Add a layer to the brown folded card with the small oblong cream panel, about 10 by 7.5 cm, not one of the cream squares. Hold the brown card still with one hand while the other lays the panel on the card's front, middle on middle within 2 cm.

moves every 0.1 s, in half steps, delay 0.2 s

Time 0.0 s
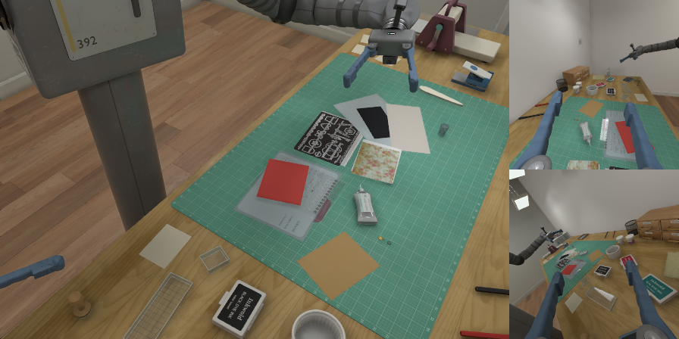C544 R440629313591523536528532409124e318597342 L567618436465519408410520539124e520620540

hold
R499502504502500499500 L492502494502500499500
R498506513504502501500 L479506485506502498500
R496514528511504501500 L455516470509504495500
R490524545517506501500 L431524450514506492500
R487534562525508501500 L410532435520508490500
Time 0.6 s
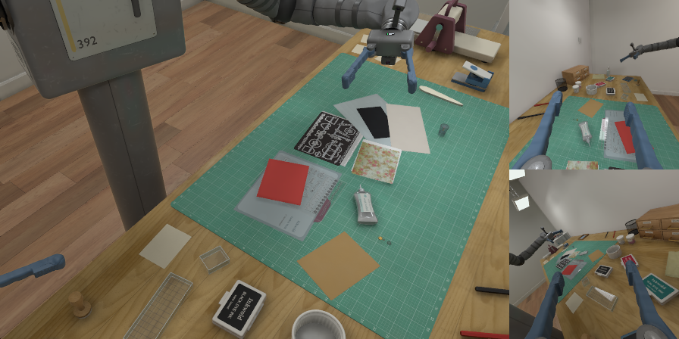C544 R439629314591523536527533410124e318597343 L566619435465520409410519539124e520620540

R485540575530510502500 L396534425523510487500
R485544584534512502500 L391536422525510486500
R485544590534512502460 L389538421525510486460
R483546591536512502460 L387536421525510486460
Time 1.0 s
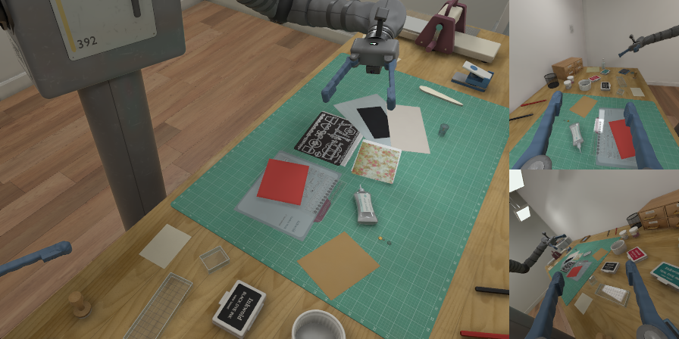C544 R438634323592519534523545414124e314595346 L552624425462531413413520545124e520620541

R483546591536512502460 L385536422525510486460e541486475
R481548591536512502500 L383536424525510486500
R481548591536510502460 L381538425523510487460
R481548591534510502460 L382538427523510487460
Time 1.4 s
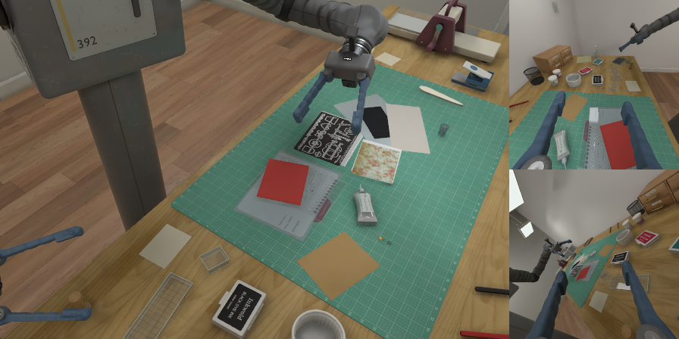C544 R435641337594513531517561422098e309593350 L535630413460546420417520552101e524617539

R483546591534510502460 L381536429525510486460e566496420
R483546591534512502500 L380536434525510486460e560514401
R483546591536512502500 L379536436525510486460e550532381
R483548591536512502500 L377536439525510486460e538546363
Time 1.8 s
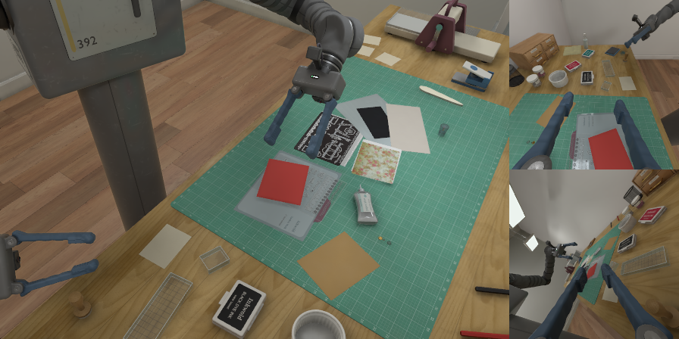C544 R433649351596509527512574434031e306595355 L516635401460558429422518559083e533615530

R483548591536512502500 L378534441525510486460e527552346
R481548591536512502500 L374534442525510486460e517552334
R481548591536510502500 L375534444525510486460e505548323
R483548589535510504500 L373536446525510484474
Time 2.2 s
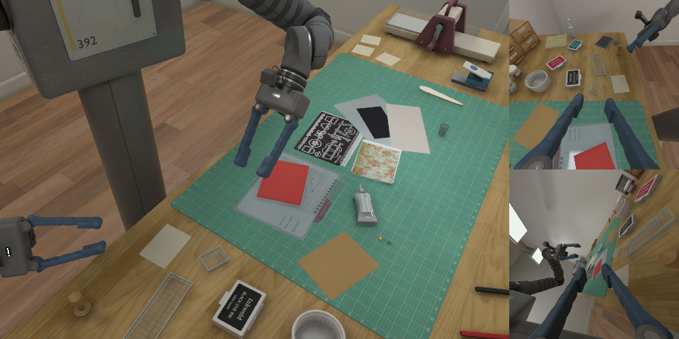C544 R430656365597504522508586449031e303600361 L497641392461570440426515566037e540622511

R485550588535510504500 L374538448525510484500
R485552588535512504500e493542559 L376546449525510484500
R487556588536512502500 L379556451525510486500e479496327
R488560585536512502500 L388572454525510486500e485476338
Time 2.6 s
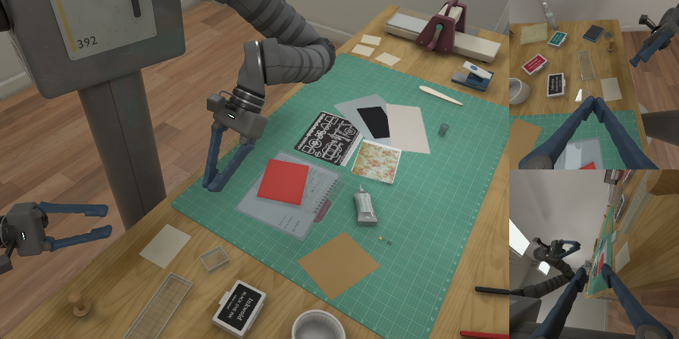C544 R428663379599502517504594466031e301606370 L478647383464580452431511571000e540629484

R493564579536512502500 L400588459525510486500e489458351
R499570567534510502500 L419604468525510486500e489454372
R506572548530510503500 L440616474525510486500e485458394
R511564528526508503500 L462610484522508489500e481476424
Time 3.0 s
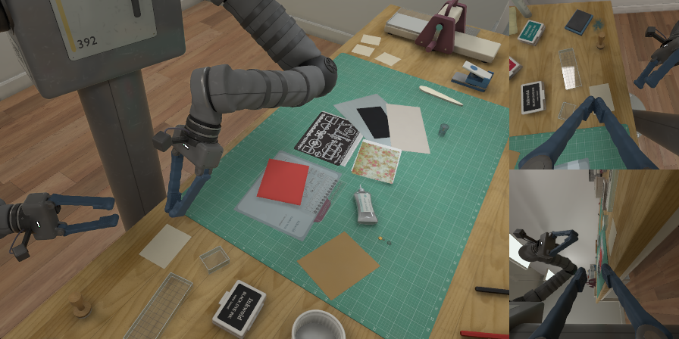C544 R426673391600500510502599484031e300614381 L460658376468588466435506576000e537627458

R512550513520506502500 L478592490517506493500
R509532503 L489562497511504495500
R506518498 L496536499
R501508498502500501500
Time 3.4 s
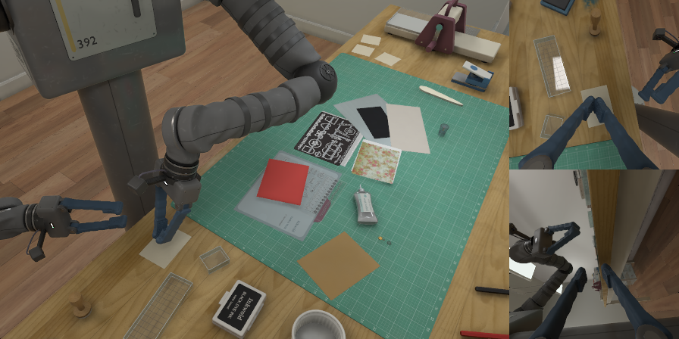C544 R427682396600500505500600498031e304622388 L454674373472593477439501579000e534622444

hold
R500502500
hold
hold
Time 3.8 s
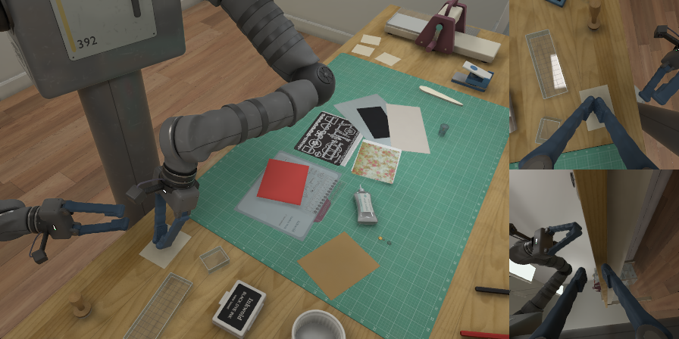C544 R428684396600500505500600500031e305624388 L453677373473594479439500579000e533623443

L502502499
L504508501
L507520502
L507530504
L507534502
L505532503
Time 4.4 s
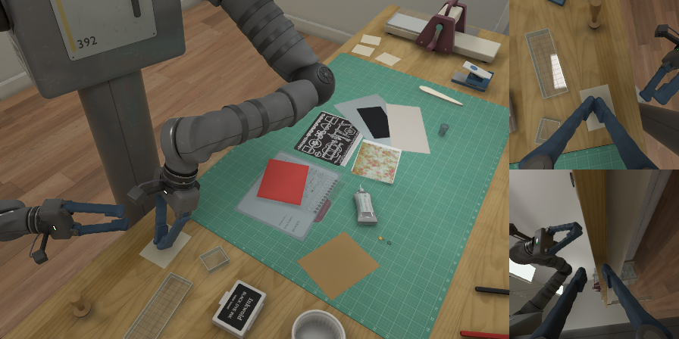C544 R428684396600500505500600500031e305624388 L454678373473594479439500579000e533623443

L502524501
L500518500
L497510503
L492508507
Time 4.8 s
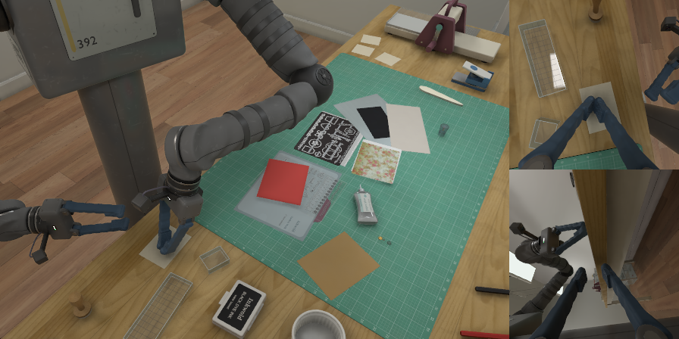C544 R428684396600500505500600500031e305624388 L455683374473594479439500580000e533625445

L481508514
L467506522e497498490
L453508533e494496487
L449508538e495494483
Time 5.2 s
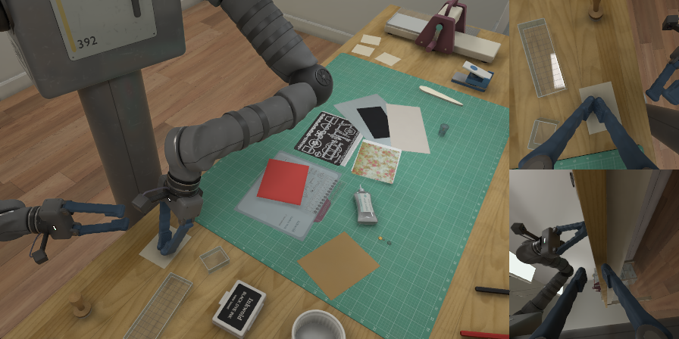C544 R428684396600500505500600500031e305624388 L454684374473594479439501579000e532625445

L446508541e494492479
L442508543e489496478
L444508542e487496477
L444508542e488494472
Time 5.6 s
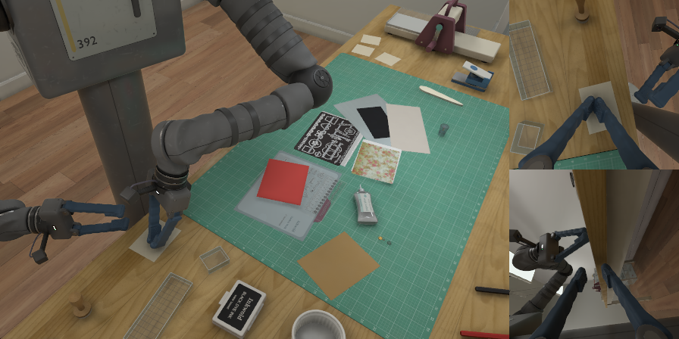C544 R428684396600500505500600500031e305624388 L446684379473594478439501579000e532624442

L454508535e488494474
L462508528
L475508520
hold
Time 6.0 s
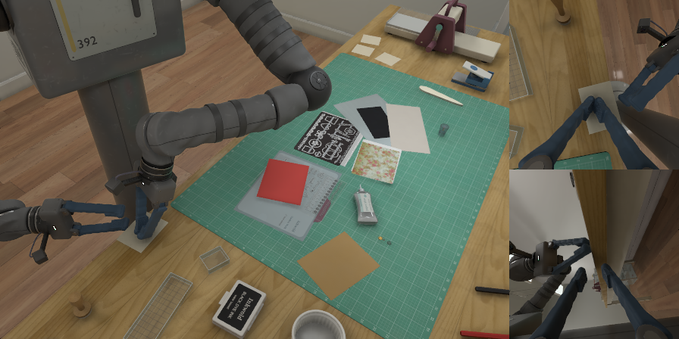C544 R428684396600500505500600500031e305624388 L439684385473594478439501579000e530622438

hold
hold
L495504506
R504500499 L497490505
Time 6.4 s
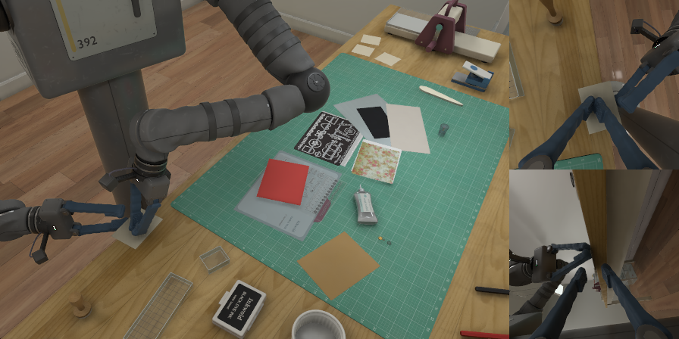C544 R428684396600500505500600500031e305624388 L437684386473594478439501579000e529622437

R507500496 L503470503
R514500492 L526440496
R520502490 L553418490500496500500
R520502490 L583410485499492502500
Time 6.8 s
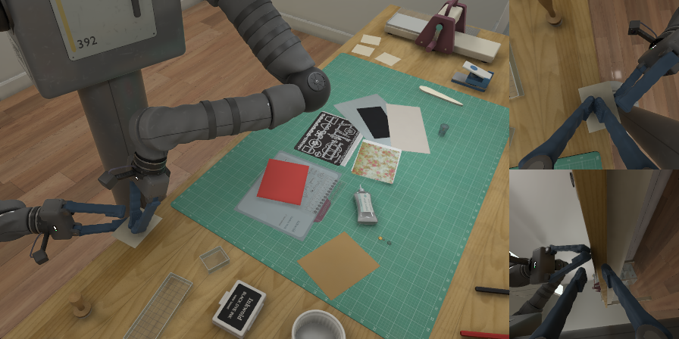C544 R428684396600500505500600500031e305624388 L437682387473594479439500579000e529622437

R518502490500502500469 L606414483499486502500
L621426478497482503500
L630438476497480503500
R502500499500500500500 L637454476495478504500
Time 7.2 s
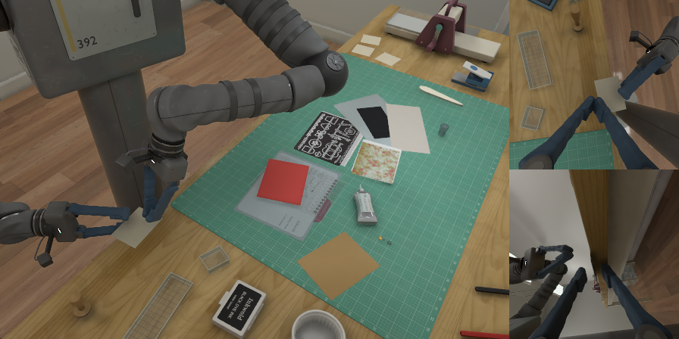C544 R431684394600500505500600500031e306626388 L449668384473593477436500577000e538614439

L643464474494478502500
L645476475494476502500
R500500500 L646484473494476502500
L647490475495476504500
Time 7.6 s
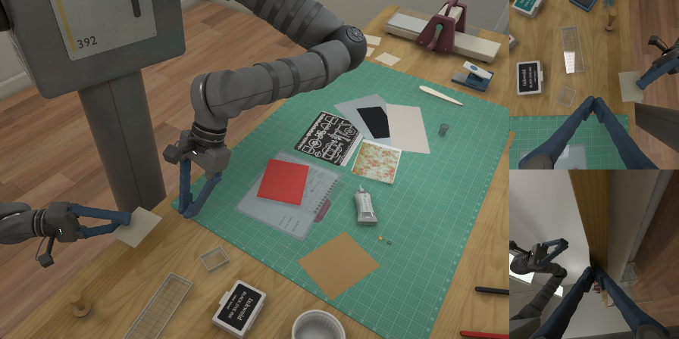C544 R432684394600500505500600500000e307626388 L470661381474592471427501569000e549606452

L649494474495476504500
R500490500501500502500 L649498474497476503500
R502478499503502503500 L649498474496476501500
R505454496506504505500 L649500474494476502500
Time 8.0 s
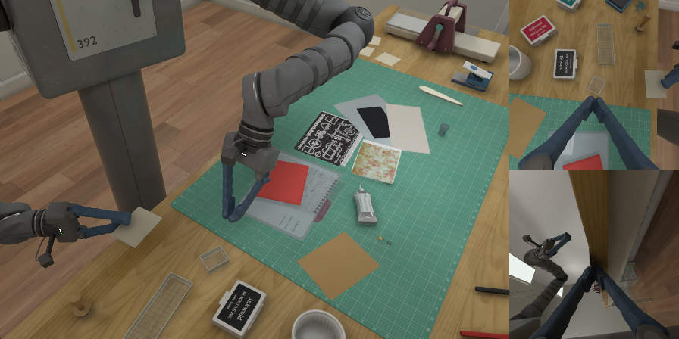C544 R432684394600500505500600500000e307626388 L493659377477591466419501559000e555602466

R512436490507506508500 L649500474494476502500
R522424483509508508500 L649502474494476502500
R529424479509508508500 L649506474494476502500
R529438479508508506500 L649512474494476502500
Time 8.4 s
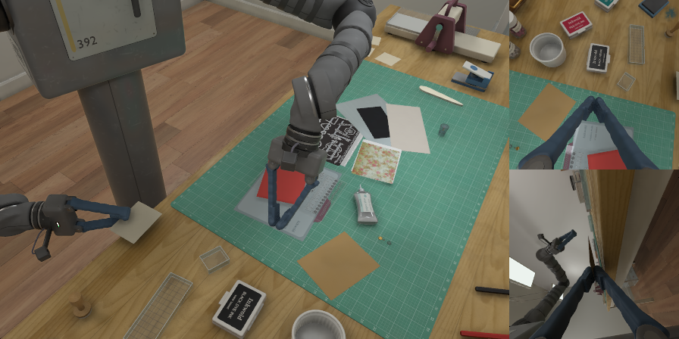C544 R433677393600503503496600503000e304623388 L516659372480590461412501548000e557599476

R526456482506506505500 L647518475494476502500
R517474489 L645526475494476502500
L643536476494476502500
L637546476494476502500
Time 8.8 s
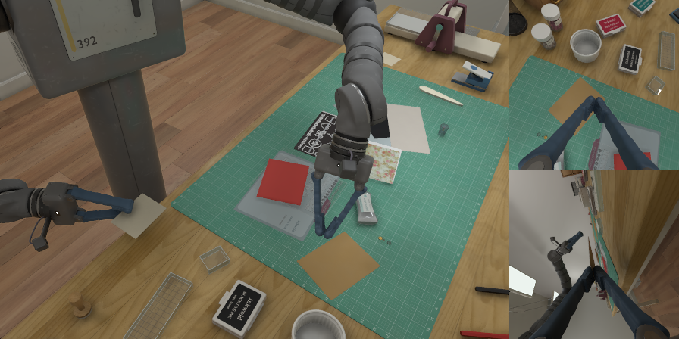C544 R437668390600507499493600507000e301619389 L541662368484588456406500535000e557598480

L627552479494478502500
L603550482496482501500
L578542487496486501500
R499500498501500502500 L546528493498490499500
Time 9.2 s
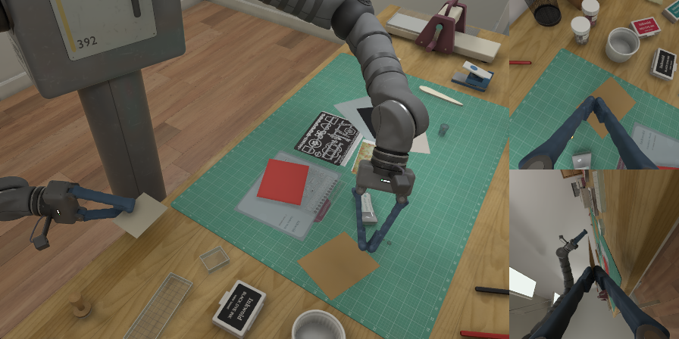C544 R438667389600507499493599507000e301619389 L559668365487587453403500525000e557600478

hold
hold
R500500500
hold
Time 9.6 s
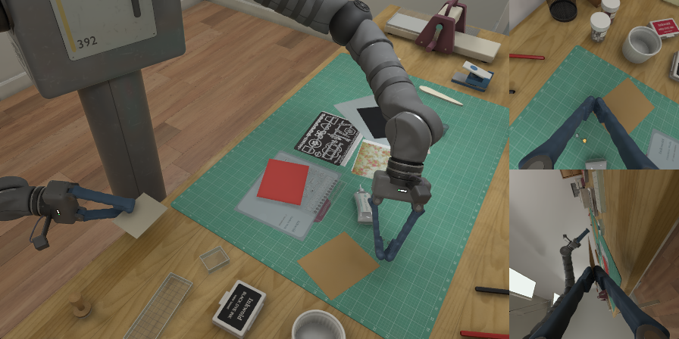C544 R438667389600508499492599507000e301619389 L567672363490586451402500521000e556603476

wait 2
Re499504517
Re497508532
Re497510545
Re498510549
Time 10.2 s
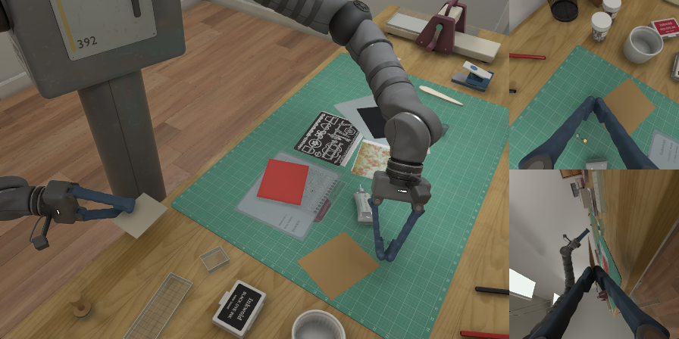C544 R438667389600508499492599507000e301619389 L567672363490587451402500520000e556603476

Re498510551
R504498499e500512548 L500502500
R514488498e505512536 L500512500
R531474493503502503500 L499524502
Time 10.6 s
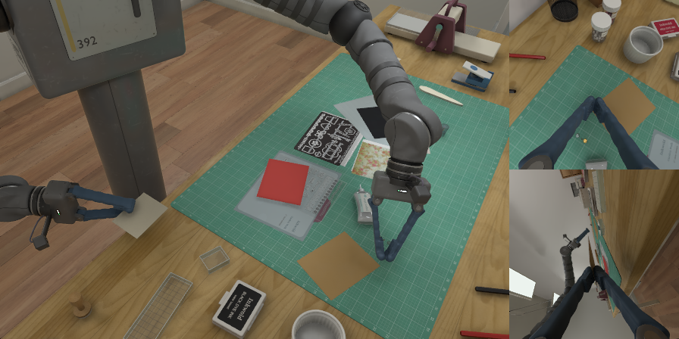C544 R438667389600508499492599507000e300621396 L567672363490586451402500520000e556603476

R559458489507506508500 L497542503
R589446482512510513500 L497552505
R615446478515514516500 L497550503
R629452476519516521500 L499540502
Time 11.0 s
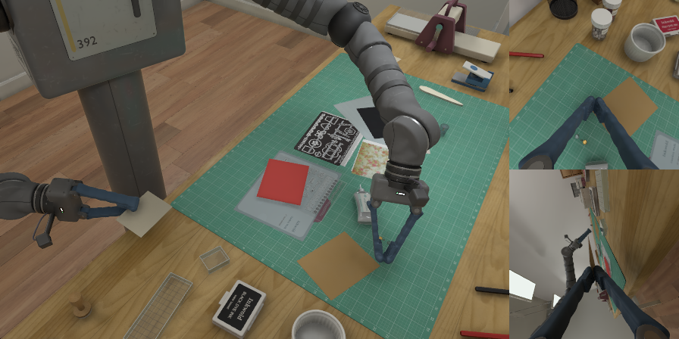C544 R442664389600509498491599509000e302623400 L567675364490587451402500520000e555604476

R637464476520518523500 L498526501
R639476475522518525500 L500516500
R641488476522518525500
R643498476522518525500
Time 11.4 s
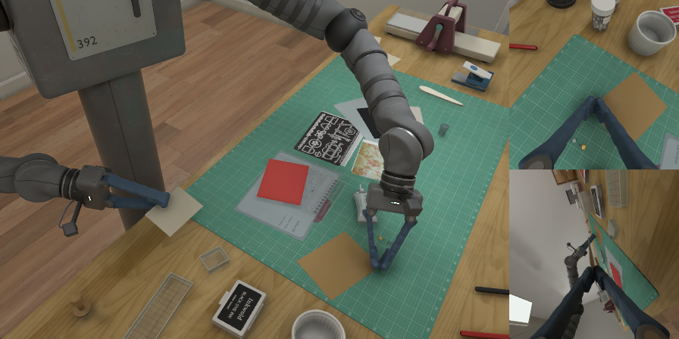C544 R461657385598519491483597519000e314636395 L567682364490587451402500520000e554607475

R645504475520518525500e698592518
R648508477520518525500e707576528
R646510477520518525500e712556532
R646510477520518525500e712536532
